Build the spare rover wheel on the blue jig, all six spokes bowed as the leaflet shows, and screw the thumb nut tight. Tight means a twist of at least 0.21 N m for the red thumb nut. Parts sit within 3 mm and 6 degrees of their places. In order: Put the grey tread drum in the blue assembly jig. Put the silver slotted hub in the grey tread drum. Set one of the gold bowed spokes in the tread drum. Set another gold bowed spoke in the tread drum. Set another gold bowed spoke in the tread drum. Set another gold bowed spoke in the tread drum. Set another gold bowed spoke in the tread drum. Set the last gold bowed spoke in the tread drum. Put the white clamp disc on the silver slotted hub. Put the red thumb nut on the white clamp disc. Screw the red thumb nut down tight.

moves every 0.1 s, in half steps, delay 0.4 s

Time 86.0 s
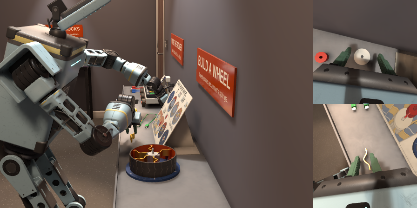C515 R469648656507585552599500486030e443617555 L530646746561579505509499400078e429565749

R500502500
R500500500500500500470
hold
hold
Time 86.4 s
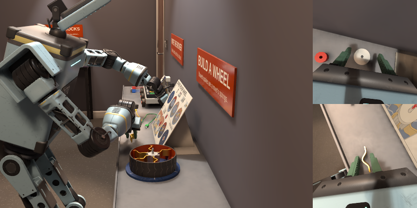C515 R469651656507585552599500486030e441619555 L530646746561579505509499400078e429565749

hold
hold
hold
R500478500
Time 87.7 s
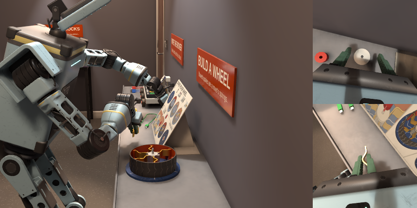C515 R476640643521585549591501459012e441619548 L530646746561579505509499400078e429565749

R529486441500538500500
R529484441498538500500e497498475
R531484439498536498500e514484464
R531484439500536498500e526470454
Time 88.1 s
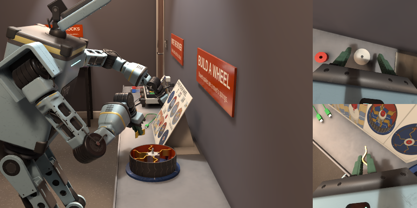C515 R482638632532585542579501439012e439620542 L530646746561579505509499400078e429565749

R530486439500538500500e530464453
R529482441500538500500e530460455
R527484440500536500500e528460457 L500500500
R528484438500536500500e525458458
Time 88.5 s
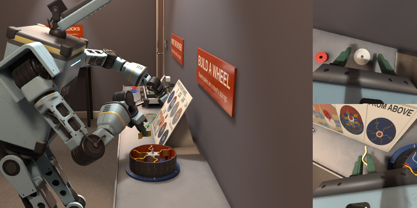C515 R489634619543585532559501419012e441617534 L530646746561579505509499400078e429565749

R528484438500536500500e525456460
R530482439500538500500e524454464
R528484438500538500500e524452466
R526484438500536500500e522450466
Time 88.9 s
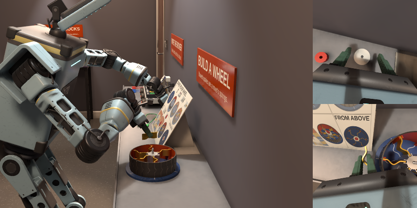C515 R496631604550585517531501405012e447609524 L530646746561579505509499400078e429565749

R526484438500536500500e519450467
R528484438500538500500e518448471
R525484440500538500500e513454476
R525484440500536500500e509460477
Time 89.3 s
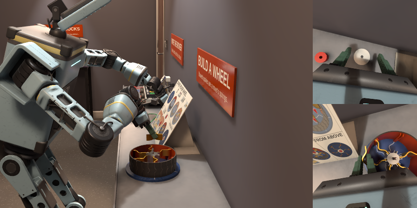C515 R502627591553585503503502400012e452598516 L530646746561579505509499400078e429565749

R525486440500536500500e507464479
R522490443500534500500e506466481
R516510454500526500500e503476486
R511532470500518500500e498496491
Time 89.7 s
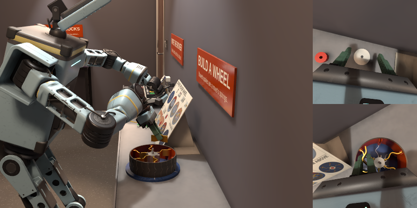C515 R508624577552585489475502403012e455588511 L530646746561579505509499400078e429565749

R507534485500510500500
R503524497
R500512500
hold
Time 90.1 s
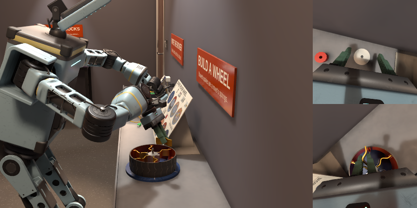C515 R511627569549585480459502409012e455584508 L530646746561579505509499400078e429565749

hold
hold
hold
hold
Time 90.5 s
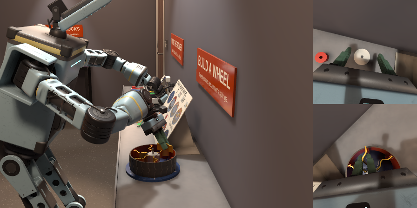C515 R511630569549585480458502409012e455585508 L530646746561579505509499400078e429565749

hold
R500502500500498500500
R500508500500496500500
R500512500500494502500
R500512498500494502500
R500510498502494500500
R502510498
R502510500500500500500
R504510501
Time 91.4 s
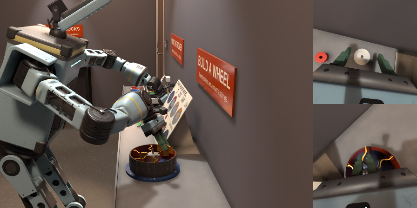C515 R511632569549585481461502408012e454585507 L530646746561579505509499400078e429565749

R504510499
R502510498
R500510500
R500510500
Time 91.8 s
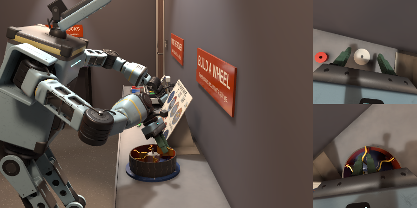C515 R512634568549585482463502407012e453586507 L530646746561579505509499400078e429565749

R500512500
R498512500
R498512502
R500510500
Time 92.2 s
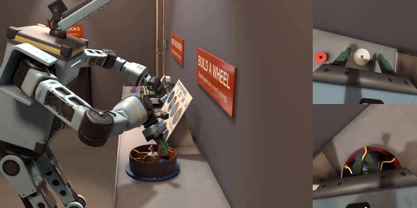C515 R512636568549585482463502407012e453587507 L530646746561579505509499400078e429565749

R502510500
R500510500
R500510500
R500510500
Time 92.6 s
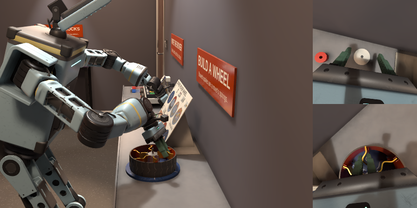C515 R512639568549585482463502407012e453588507 L530646746561579505509499400078e429565749

R500510500
R500510500
R500508500
R500506500
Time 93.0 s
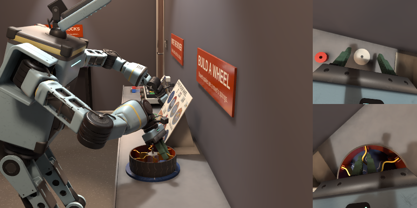C515 R512641568549585482463502407012e452589508 L530646746561579505509499400078e429565749

hold
hold
hold
hold
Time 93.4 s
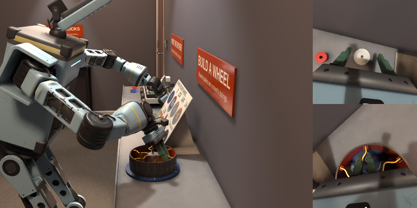C515 R512642568549585482463502407012e452590508 L530646746561579505509499400078e429565749

R500500500
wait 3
R502500500500500500512
hold
R500500500
hold
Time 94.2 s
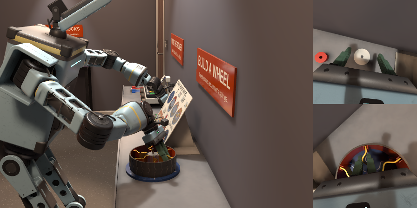C515 R512642568549585482463502407012e452590508 L530646746561579505509499400078e429565749

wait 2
R500482500 L499512504502500498495
R498462500500498500503 L500524508502498498493
R497444493500494498500 L501528506
R495438485501486496507 L500528502500500500500
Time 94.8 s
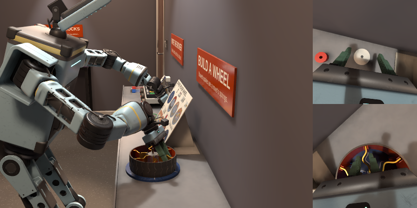C515 R512642568549585482463502407024e452590508 L530646746561579505509499400078e429565749

R492454472501476496500 L498522498
R488478461499470494509 L500514498500500500460
R486488458500466492500 L500508500500500500460
R486488460502466492504 L500504502500500500460
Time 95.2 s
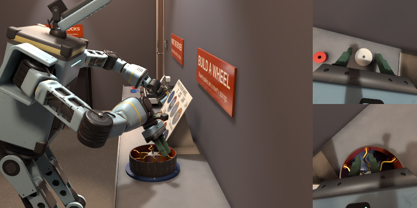C515 R512633567550585484466503406024e452585504 L530650747561579506510500400071e430568747

R486486460502466492500 L500502502500500500490
R486488460500466492504 L500502502500500500490
R484488460500464492500e436460445 L500502502500500500490
R484486460502464492504
